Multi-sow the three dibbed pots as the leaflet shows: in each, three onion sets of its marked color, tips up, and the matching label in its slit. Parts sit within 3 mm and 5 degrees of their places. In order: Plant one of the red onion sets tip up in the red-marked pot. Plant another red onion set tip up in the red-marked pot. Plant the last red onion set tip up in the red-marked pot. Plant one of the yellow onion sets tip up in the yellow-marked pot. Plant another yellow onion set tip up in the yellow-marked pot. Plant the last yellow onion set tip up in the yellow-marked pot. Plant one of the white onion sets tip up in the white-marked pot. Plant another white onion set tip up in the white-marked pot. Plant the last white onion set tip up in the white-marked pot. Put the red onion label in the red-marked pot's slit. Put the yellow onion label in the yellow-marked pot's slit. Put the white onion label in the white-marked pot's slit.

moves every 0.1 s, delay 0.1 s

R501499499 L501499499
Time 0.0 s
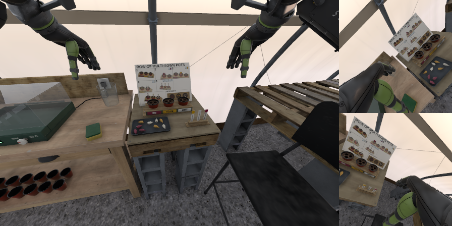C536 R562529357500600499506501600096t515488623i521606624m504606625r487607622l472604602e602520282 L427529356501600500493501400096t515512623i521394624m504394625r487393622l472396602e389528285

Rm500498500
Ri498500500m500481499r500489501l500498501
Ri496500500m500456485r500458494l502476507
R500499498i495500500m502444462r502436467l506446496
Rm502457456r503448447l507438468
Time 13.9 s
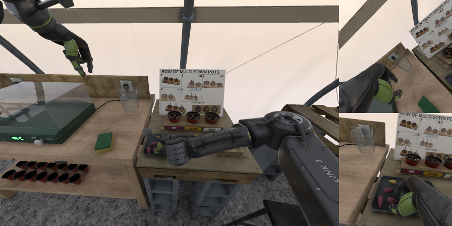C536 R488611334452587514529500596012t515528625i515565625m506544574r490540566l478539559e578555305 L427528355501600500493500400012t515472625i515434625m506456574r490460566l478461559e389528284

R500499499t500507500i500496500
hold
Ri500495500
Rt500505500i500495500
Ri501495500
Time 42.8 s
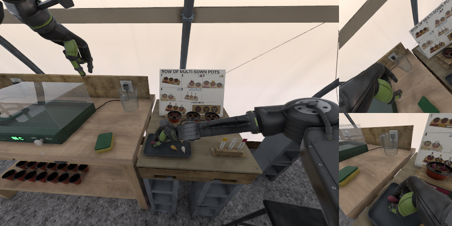C536 R484611344440579488481501598012t515528625i515566625m506544574r490540566l478539559e584544302 L427528355501600500493500400012t515472625i515434625m506456574r490460566l478461559e389528284

hold
Rt500506500i500495500
hold
Rt500506500i500495500
Rt500505500i501495500
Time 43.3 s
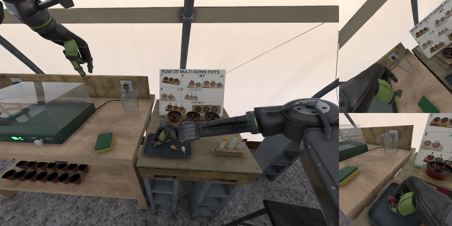C536 R484611344440579488481501598007t515531625i515563626m506544574r490540566l478539559e584544302 L427528355501600500493500400012t515472625i515434625m506456574r490460566l478461559e389528284

Rt500501500i500498500
Rt500504498i500495498m500500499r500500498l501500499
Ri500496498m500500497r500500497l501501498
Rt500507498i501494498l501500497
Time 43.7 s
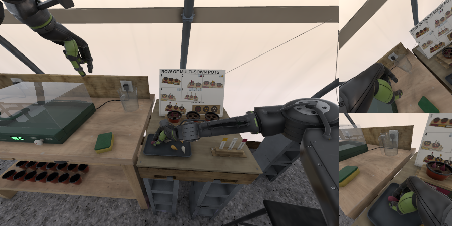C536 R484611344440579488481501598003t515534625i515561626m506544574r490540566l479539559e584544302 L427528355501600500493500400012t515472625i515434625m506456574r490460566l478461559e389528284

Ri501495499m500500497r500500497
Rm500500497l500500498
Rt501505499r500501498
R500498499
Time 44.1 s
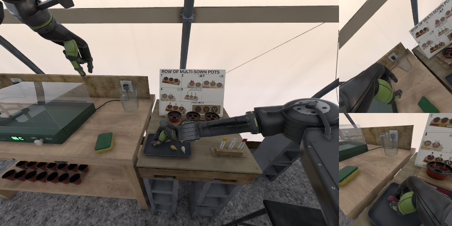C536 R484611344440579488481501598002t515535624i516560625m506544571r490540563l479539557e584544302 L427528355501600500493500400012t515472625i515434625m506456574r490460566l478461559e389528284

R500494499e499493499
R500489499e497485498
R500487498501498495500e489474498
R499487499503495490500e478463497
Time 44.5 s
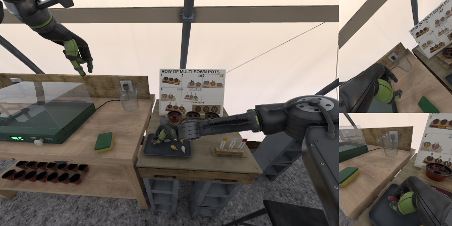C536 R484609344440579488481501598002t515535624i516560626m506544569r490541561l479539556e583541302 L427528355501600500493500400012t515472625i515434625m506456574r490460566l478461559e389528284

R499484501504493486500e471454493
R500480503504492485500e473458491
R501479504505492484500e480473493
R503481505506492484500e491489497
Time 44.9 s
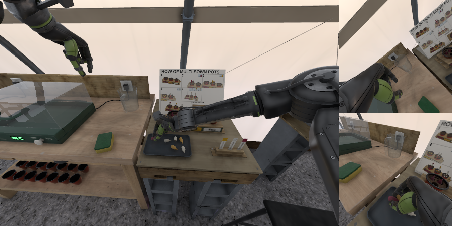C536 R484602345456589487472500596002t515535624i516560626m506544569r490541561l479539556e574524299 L427528355501600500493500400012t515472625i515434625m506456574r490460566l478461559e389528284

R504482505506491484500e497501501
R505483507507491484500e499506503
R506486508507492484500e495502502
R507487509507492485500e491496500
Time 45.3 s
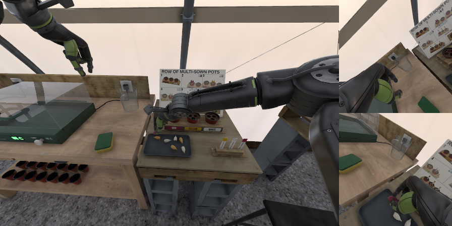C536 R487595348480598491460500592002t515535624i516560626m506544569r490541561l479539556e571522298 L427528355501600500493500400012t515472625i515434625m506456574r490460566l478461559e389528284

R508487511508491485500e489492498
R508490511509491485500
R509491511510492485500
R509492512510492486500e494500501
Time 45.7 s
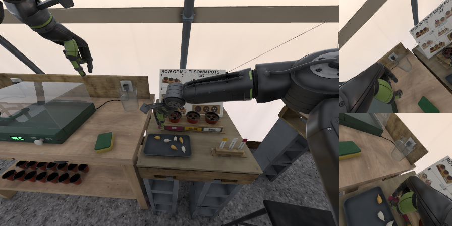C536 R491590353503600501449500586002t515535624i516560626m506544569r490541561l479539556e567518298 L427528355501600500493500400012t515472625i515434625m506456574r490460566l478461559e389528284

R510493512510492487500e498505503
R510494512510492487500e497503502
R510495512511492487500e497501501
R510496512512491487500e500505503
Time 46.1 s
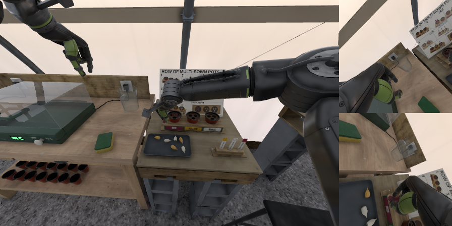C536 R496587359522596517439500579002t515535624i516560626m506544569r490541561l479539556e565518298 L427528355501600500493500400012t515472625i515434625m506456574r490460566l478461559e389528284

R511498512512491487500e502506503
R511499512512492488500e503508504
R511499512512492489500e506510504
R511501512513492489500e506510504
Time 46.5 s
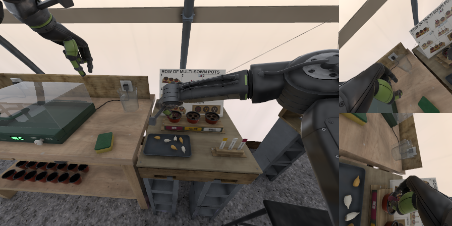C536 R501586365535587535430500571002t515535624i516560626m506544569r490541561l479539556e566520299 L427528355501600500493500400012t515472625i515434625m506456574r490460566l478461559e389528284

R512502512513492489500e509513505
R511503511513491490500e510515505
R508505508511492492500e510517505
R505505504509494494500e509518506
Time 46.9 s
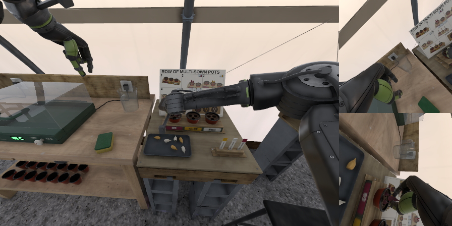C536 R506587373543570557421500561002t515535624i516560626m506544569r490541561l479539556e570525300 L427528355501600500493500400012t515472625i515434625m506456574r490460566l478461559e389528284

R503503501506497496500e505514505
R502501500503499498500
hold
hold
